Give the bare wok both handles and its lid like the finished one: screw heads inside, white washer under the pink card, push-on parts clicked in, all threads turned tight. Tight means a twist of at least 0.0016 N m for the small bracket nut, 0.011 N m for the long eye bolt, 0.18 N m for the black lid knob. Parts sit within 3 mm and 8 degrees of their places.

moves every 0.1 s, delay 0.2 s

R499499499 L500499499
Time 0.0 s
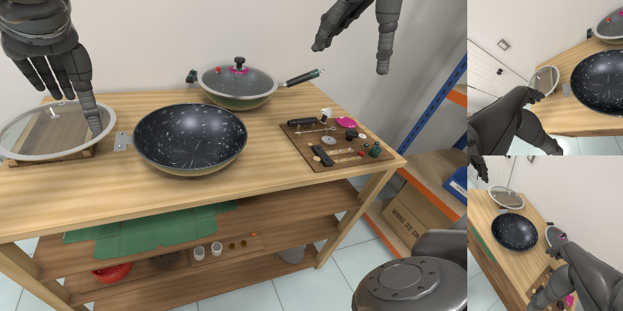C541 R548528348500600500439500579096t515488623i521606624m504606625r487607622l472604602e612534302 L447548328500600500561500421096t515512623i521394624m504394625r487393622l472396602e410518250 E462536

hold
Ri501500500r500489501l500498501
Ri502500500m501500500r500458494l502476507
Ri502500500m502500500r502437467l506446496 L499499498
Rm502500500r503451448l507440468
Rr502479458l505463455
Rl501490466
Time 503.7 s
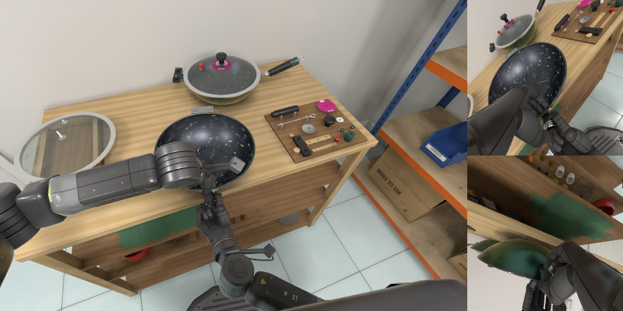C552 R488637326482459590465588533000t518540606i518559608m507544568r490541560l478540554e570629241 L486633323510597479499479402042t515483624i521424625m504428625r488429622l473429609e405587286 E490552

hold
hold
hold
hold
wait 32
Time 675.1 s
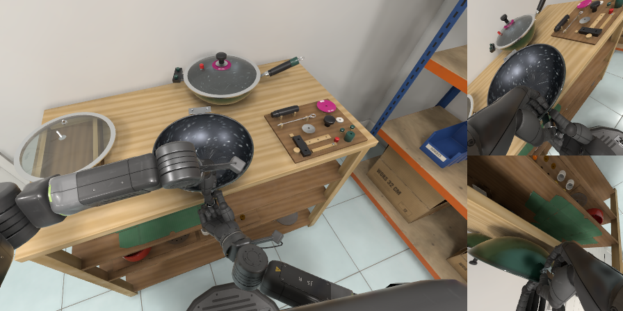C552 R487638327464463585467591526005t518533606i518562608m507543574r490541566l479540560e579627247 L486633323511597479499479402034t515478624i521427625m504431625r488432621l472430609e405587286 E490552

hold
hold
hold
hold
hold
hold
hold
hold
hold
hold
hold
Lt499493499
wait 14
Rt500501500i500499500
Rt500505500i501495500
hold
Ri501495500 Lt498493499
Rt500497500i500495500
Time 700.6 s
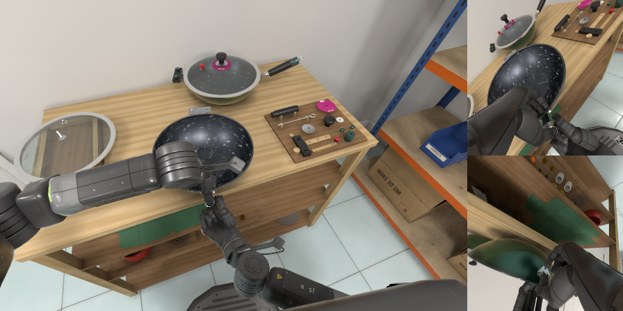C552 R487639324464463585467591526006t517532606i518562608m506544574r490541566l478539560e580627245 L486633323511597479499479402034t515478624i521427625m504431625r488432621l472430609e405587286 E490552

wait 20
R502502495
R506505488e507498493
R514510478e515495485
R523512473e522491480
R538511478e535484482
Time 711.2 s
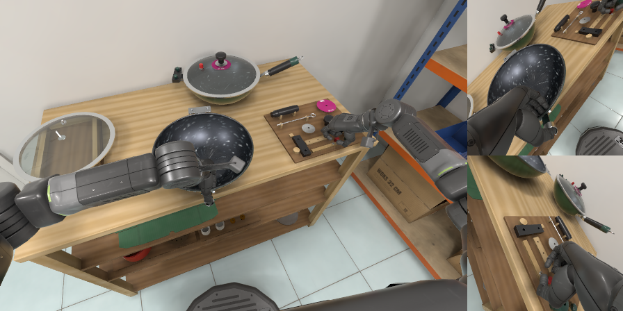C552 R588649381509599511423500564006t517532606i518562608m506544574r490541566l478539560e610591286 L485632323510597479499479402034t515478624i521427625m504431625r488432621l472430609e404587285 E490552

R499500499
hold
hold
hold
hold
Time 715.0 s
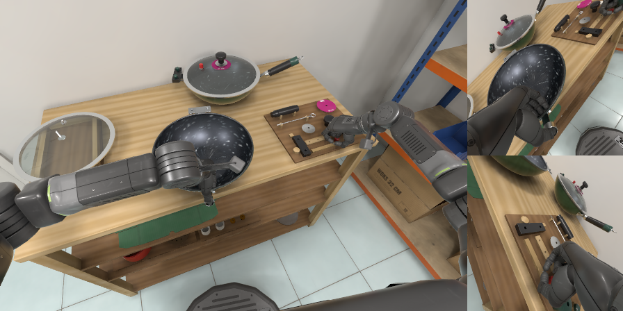C552 R588650381509599511423500564000t517536606i519554608m506545565r490542558l478541553e610591286 L485632323510597479499479402034t515478624i521427625m503431625r488432621l472430609e404587285 E490552

R499483499i500498499 Lt499493499
R499486499m500500501r500500501
R499489499t500503498
hold
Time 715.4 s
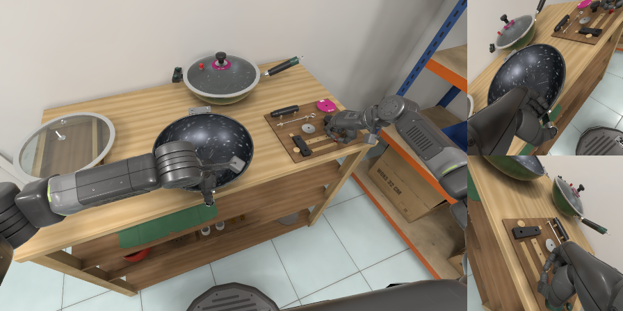C552 R588644381509599511423500564000t518535606i519554608m506544567r490542559l478541554e612589286 L485632323510597479499479402034t515478624i521427625m504431625r488432621l472430609e404587285 E490552

Rt500503499
R499498499
hold
hold
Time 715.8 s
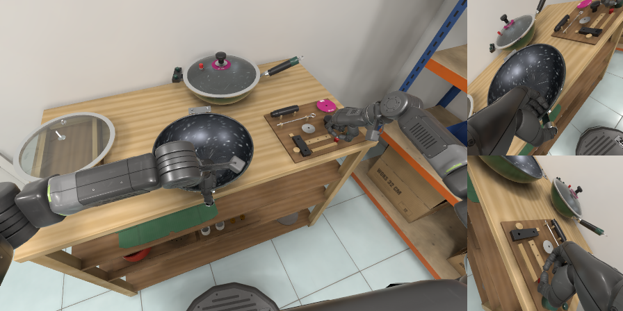C552 R588642381509599511423500564000t518536606i519555608m506544567r490541560l478541554e612588286 L485632323510597479499479402034t515478624i521427625m504431625r488432621l472430609e404587285 E490552

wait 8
Lm500502500
hold
hold
hold
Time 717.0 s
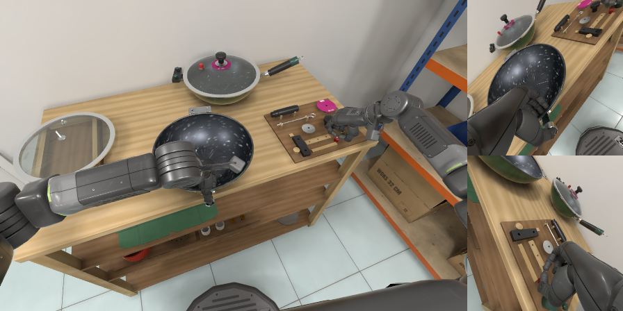C552 R588642381509599511423500564000t518536606i519555608m506544567r490541560l478541554e613588286 L485632323510597479499479402034t515478624i521427625m504431625r488432621l472430609e404587285 E490552

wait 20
Lt500493499
hold
hold
hold
hold
hold
Rt499502499i501497499m500500501
hold
hold
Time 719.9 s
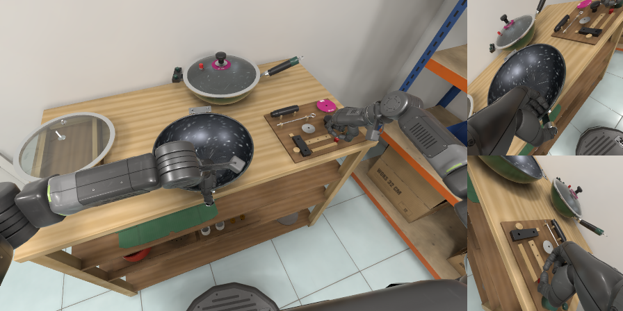C552 R588642381509599511423500564000t518536606i519555608m506544567r490541560l478541554e612588286 L485632323510597479499479402034t515478624i521427625m504431625r488432621l472430609e404587285 E490552

hold
hold
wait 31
Rt501502499i500497498
hold
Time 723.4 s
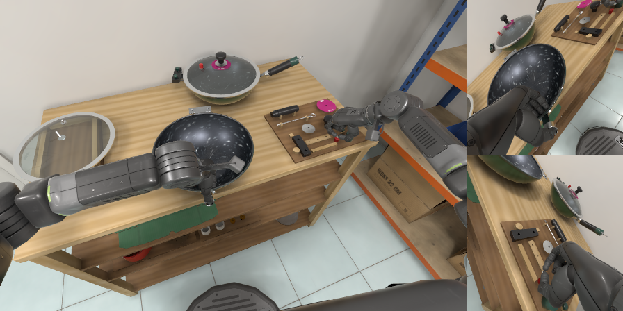C552 R588642381509599511423500564000t517536606i519554609m506544568r490541560l478541554e612588286 L485632323510597479499479402034t515478624i521427625m504431625r488432621l472430609e404587285 E490552

hold
hold
hold
hold
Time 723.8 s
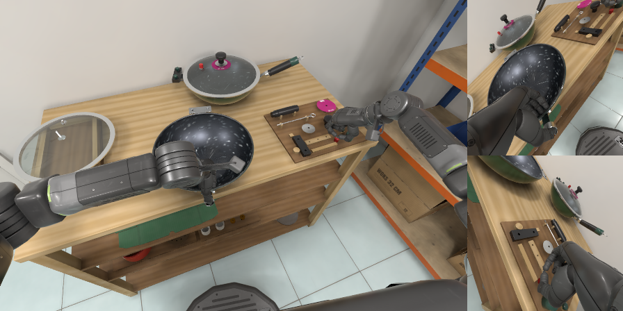C552 R588642381509599511423500564000t518535606i519554608m506544568r490541560l478541554e612588286 L485632323510597479499479402034t515478624i521427625m504431625r488432621l472430609e404587285 E490552

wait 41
L499499499500500500500
hold
hold
hold
hold
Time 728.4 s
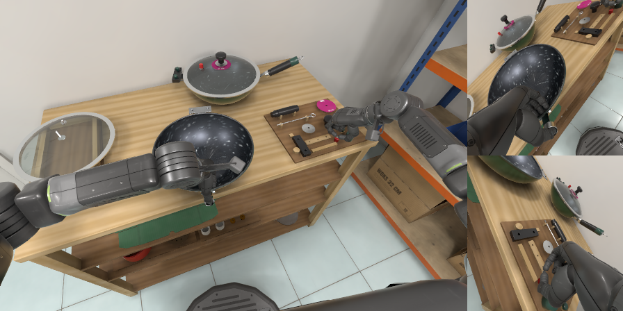C552 R588642381509599511423500564000t518535606i519554608m506544568r490541560l478541554e612588286 L485632323510597479499479402034t515478624i521427625m504431625r488432621l472430609e404587285 E490552

Lt500497500i500501500m500501500r500501500
Lt501500500i500501500m500501500r500501500
Lt500501500i500499500m500499500r500499500l500499500
Lt500501500i500498500m500498500r500498500l500498500
Lt500502500i500497500m500497500r500497500l500497500
Lt500502500i500497500m500496500r500496500l500496500
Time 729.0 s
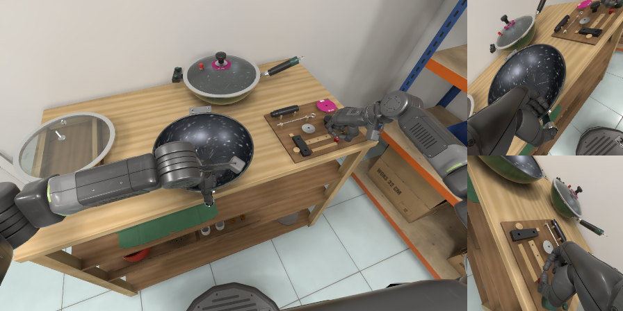C552 R588642381509599511423500564000t518535606i519554608m506544568r490541560l478541554e613588286 L485632323510597479499479402037t515480624i521426625m504431625r488432621l472430609e404586285 E490552

Lt500509500i500490500m500489500r500487500l500487500
Lt500515500i500486501m500485500r500485500l501485500
Lt500512500i500490500r500487500l501490500
Lt500505500i500498500
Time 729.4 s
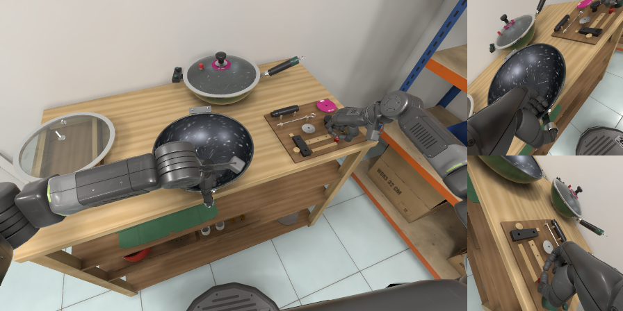C552 R588642381509599511423500564000t518535606i519554608m506544568r490541560l478541554e613588286 L485632323510597479499479402051t515486624i521418625m504422625r488422622l472419610e404587285 E490552

Ll500498500
Lt500499500l499497500
hold
hold
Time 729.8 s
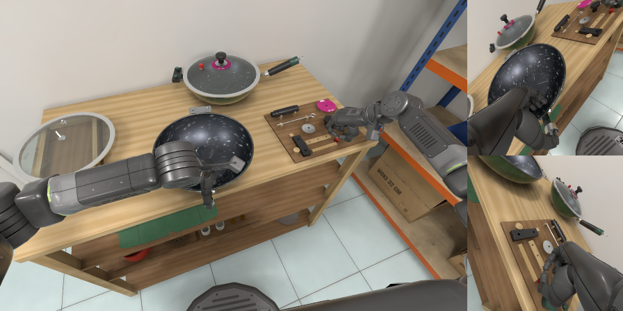C552 R588642381509599511423500564000t518535606i519554608m506544568r490541560l478541554e613588286 L485632323510597479499479402066t515495624i521413625m504413625r488412622l473411609e404587285 E490552

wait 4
L498499498499500500500
hold
hold
hold
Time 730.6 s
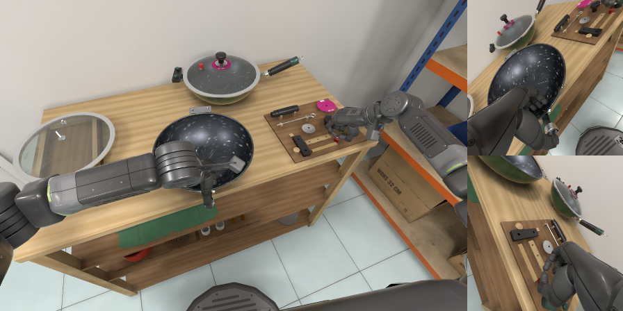C552 R588642381509599511423500564000t518535606i519554608m506544568r490541560l478541554e613588286 L485632322510597478499478402066t515494624i521413625m504413625r488412622l472412610e404586285 E490552

L499500498
L499502498499500500500
L499502499497500499500
L499501500497500499500
L499501500497500499500
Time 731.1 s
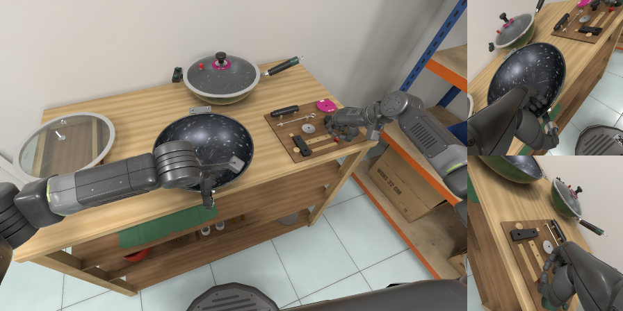C552 R588642381509599511423500564000t518535606i519554608m506544568r490541560l478541554e613588286 L485633322510597477499477403066t515494624i521413625m504413625r488412622l472412610e404587285 E490552

L499501499497500500500
L499501499496500500500
L499500500496500499500
L499500500497499499500
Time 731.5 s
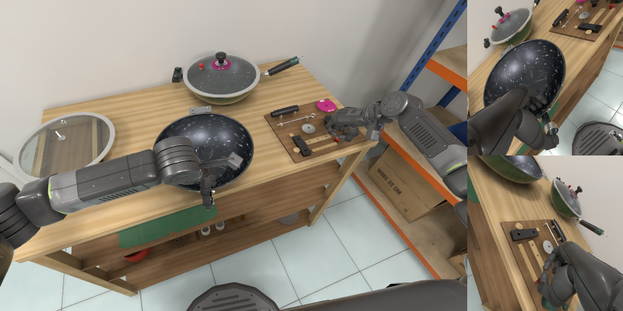C552 R588642381509599511423500564000t518535606i519554608m506544568r490541560l478541554e613588286 L485634322511596473499473404066t515494624i521413625m504413625r488412622l472412610e404587285 E490552

L499501500497499500500
L499501500497500500500
hold
L499499499499500500500
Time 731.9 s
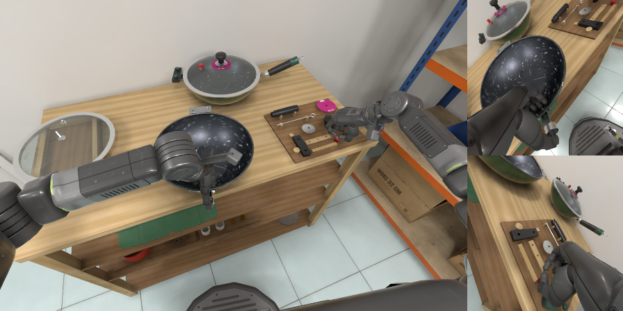C552 R588642381509599511423500564000t518535606i519554608m506544568r490541560l478541554e613588286 L485634322512594468500468405066t515494624i521413625m504413625r488412622l472412610e405587285 E490552

hold
hold
hold
hold
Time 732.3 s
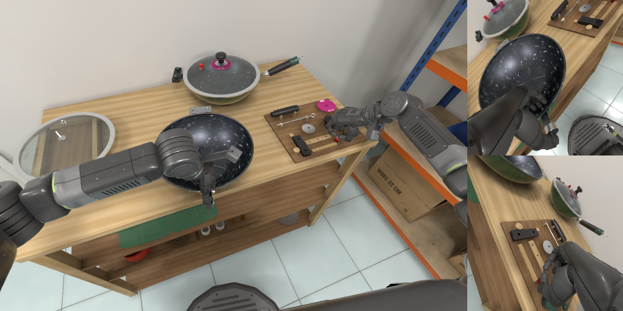C552 R588642380509599511423500564000t518535606i519554608m506544568r490541560l478541554e613588286 L485634322512593466500465406066t515494624i521413625m504413625r488412622l472412610e405587286 E490552

Lt500495500i500505500m500505500r500505500l500502500
Ll500502500
Lt500495500i500505500m500505500r500505500l500501499
Lt500495500i500505500m500499500r500505500l499498499
Li500505500r500505500l499497498
Lt500496500i500501500r500505500l499496498
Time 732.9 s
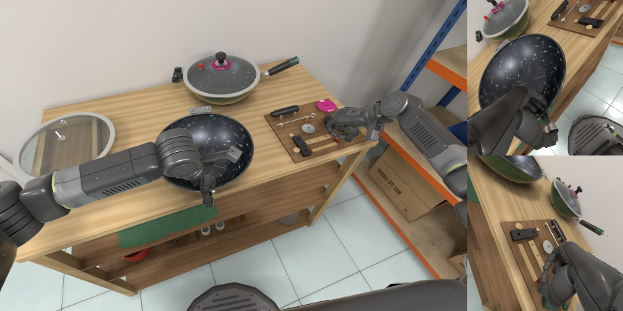C552 R588642380509599511423500564000t518535606i519554608m506544568r490541560l478541554e613588286 L485634322512593466500465406057t515489624i521418625m504416625r488418622l473417611e405587285 E490552

Lt500496500r500505500l499492498
Lt500498500i500502500m500501500r500501500
Lt500494500i500506500m500503500
hold
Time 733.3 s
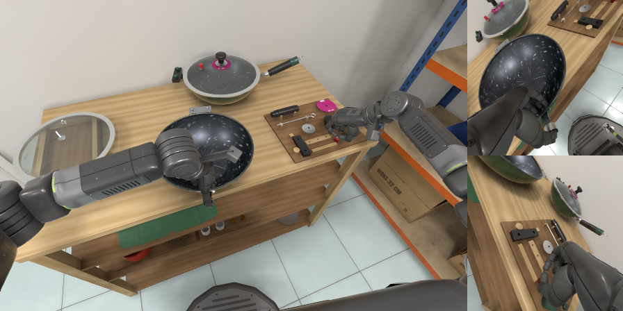C552 R588642380509599511423500564000t518535606i519554608m506544568r490541560l478541554e613588286 L485634322512593466500466406053t515485624i521419625m504415625r488424622l473413610e405587286 E490552

Lt500494499m500503499r500501500
Li500506499m500503499
Lt500494499
Lt500493499r500501500
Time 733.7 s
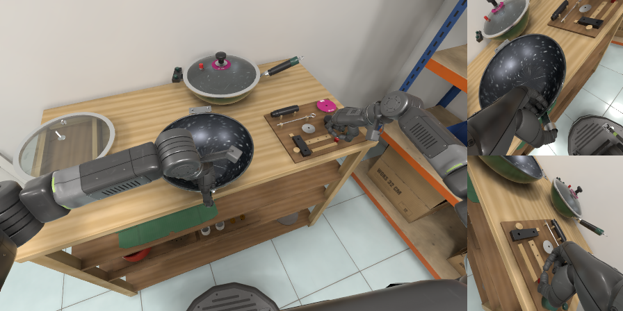C552 R588642380509599511423500564000t518535606i519554608m506544568r490541560l478541554e613588286 L485634322512593466500466406051t515485624i521420626m504416625r488424622l472410609e405587286 E490552

Lt500492499r500501500
Lt500491499i500506500m501503500r500501500
Lt500490499
Lm500503500
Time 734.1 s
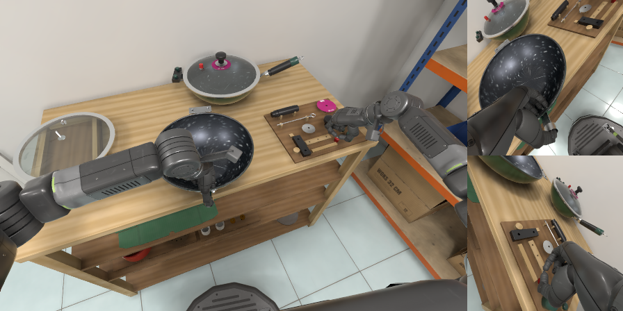C552 R588642380509599511423500564000t518535606i519554608m506544568r490541560l478541554e613588286 L485634322512593466500466406051t515485624i521421625m504416625r488424622l472410609e405587286 E490552

hold
hold
hold
hold
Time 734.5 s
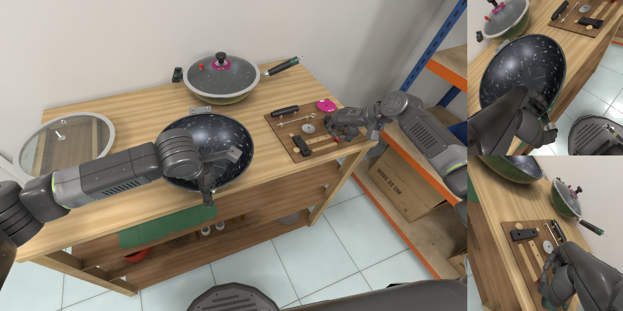C552 R588642381509599511423500564000t518535606i519554608m506544568r490541560l478541554e613588286 L485634322512593466500466406051t515485624i521421626m504416625r488425622l472410609e405587286 E490552

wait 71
R499498499
R499492499
R499485499
R497480496503499499500
R494479491507498497500
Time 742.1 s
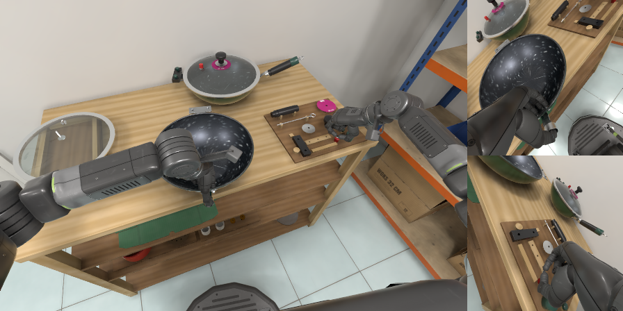C552 R588640381509599511423500564000t518535606i519554608m506544568r490541560l478541554e613587286 L485634322512593466500466406051t515485624i521421626m504416625r488425622l472410609e405587286 E490552

R490483485513496495500
R487489480517495494500
R485492477518494494500
R484492477519493494500
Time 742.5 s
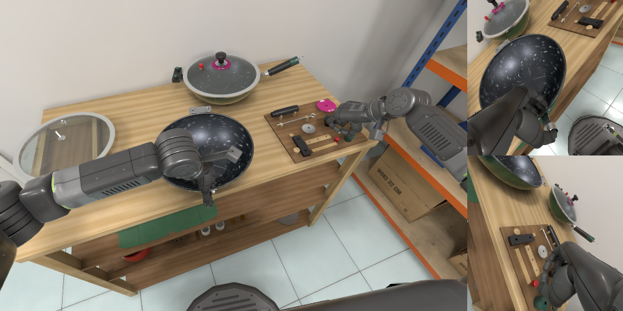C552 R586634378512597521421497561000t518535606i519554608m506544568r490541560l478541554e618585280 L485634322512593466500466406051t515485624i521421626m504416625r488425622l472410609e405587285 E490552

R484493478519493494500
R484494477519494494500
R484494477519494494500
R483494478519493493500
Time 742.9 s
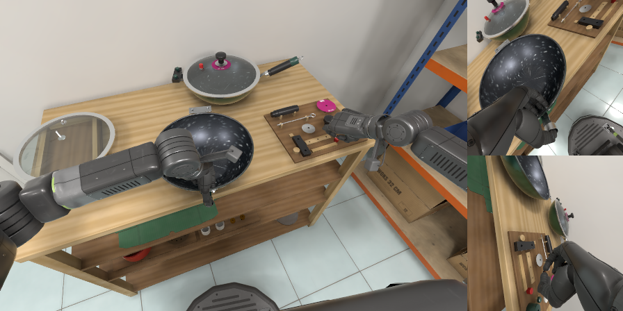C552 R580631370518586548415489552000t518535606i519554608m506544568r490541560l478541554e626580267 L485634323512593466500466406051t515484624i521421626m504416625r488425622l472410609e405587286 E490552

R483494478520493493500
R485494478520494494500
R486495479519494493500
R486495479519494493500
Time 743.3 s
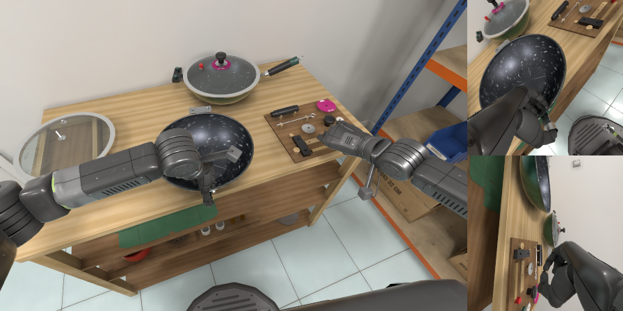C552 R573627362519567571409484539000t518535606i519554608m506544568r490541560l478541554e628583255 L485634323512593466500466406051t515484624i521421626m504416625r488425622l472410609e405587286 E490552

R486495479519494493500
R485496478520494493500
R484498478520494493500
R483501477519494493500
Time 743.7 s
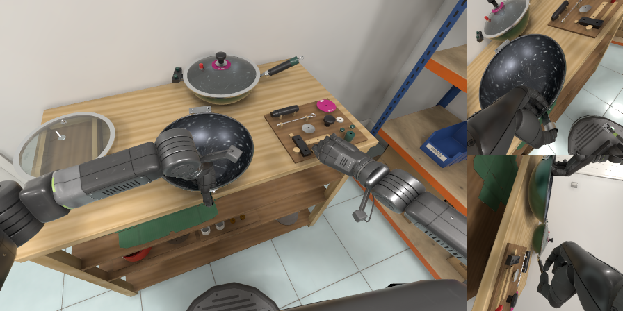C552 R568625354517544588405483527000t518535606i519554608m506544568r490541560l478541554e622594240 L485634323512593466500466406051t515484624i521420626m504416625r488424622l472410609e405587286 E490552

R481504475519494493500
R480507474519494494500
R479509472519494494500
R479509472519494494500
